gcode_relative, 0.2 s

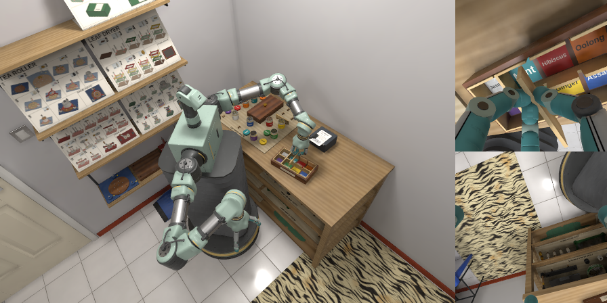R 299 -401 259, 0 0 -100, 0 100 0, 142, tips 0 -82 147, 71 41 147, -71 41 147. L 512 166 103, -12 5 -99, 86 -49 -13, 1, tips 0 11 147, 5 -5 146, -6 -5 145. Base. Camera 486 -814 1306, -24 60 -76, 97 21 -14

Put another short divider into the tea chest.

T1 G91 G1 X-0.1 Y0.4 Z0.2
T2 G91 G1 X0.1 Y-0.5 Z-0.2 A0.0 B0.0 C0.0 S1.6
